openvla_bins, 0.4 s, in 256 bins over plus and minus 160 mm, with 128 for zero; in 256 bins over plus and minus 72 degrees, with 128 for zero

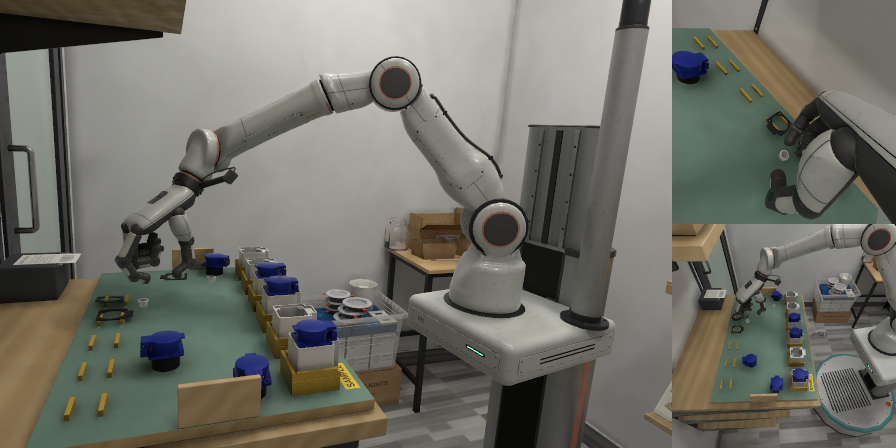R -349 114 927, 3 99 12, -74 10 -66, 26, tips 23 32 158, 24 96 156, 9 62 106, -14 57 94, -30 55 84. Base. Camera 380, 5 -98 -19

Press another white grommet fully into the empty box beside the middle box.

105 145 127 127 138 129 24 129 132 128 128 126 128 128 128 128 128 128 128 128 128 128 128 128 128
